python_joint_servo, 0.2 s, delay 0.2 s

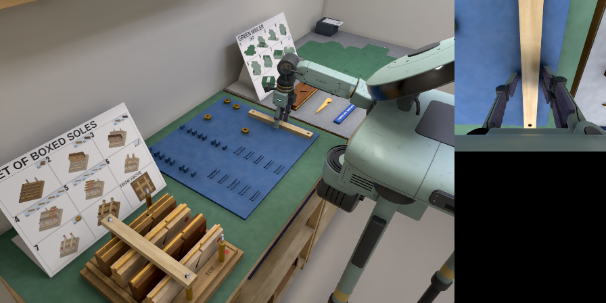R joints 93 103 -76 105 -74 100 12, 590 -298 32, 0 0 -100, 4 -100 0, 46. Torso joints 600. Base. Camera 92 779 831, 44 -63 -64, -80 -59 3
arm.servo_j([1.629, 1.793, -1.329, 1.824, -1.290, 1.744, 0.209])
arm.gripper.move(0.046)
torso.move(0.600)
base.move(0.000, 0.000, 0.000)

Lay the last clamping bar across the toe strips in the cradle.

arm.gripper.move(0.019)
